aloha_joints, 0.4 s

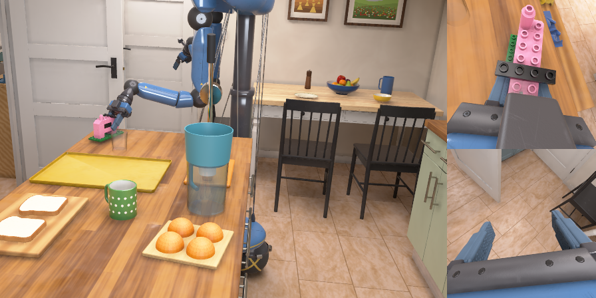R joints 55 -9 143 0 -87 152, 311 -540 202, 43 -60 -67, -54 -77 34, 94. L joints 15 -7 112 -39 -76 55, 434 450 48, 25 70 -67, 94 -34 0, 36. Torso joints 765. Base. Camera -237 2289 599, 8 -95 -32, -99 -10 5
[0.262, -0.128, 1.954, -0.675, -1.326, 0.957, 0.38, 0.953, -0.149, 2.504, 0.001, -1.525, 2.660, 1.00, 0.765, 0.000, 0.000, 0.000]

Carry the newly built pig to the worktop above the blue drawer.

[0.352, -0.122, 2.159, -0.620, -1.452, 0.774, 0.28, 0.954, -0.149, 2.505, 0.002, -1.525, 2.660, 1.00, 0.765, 0.000, 0.000, 0.000]
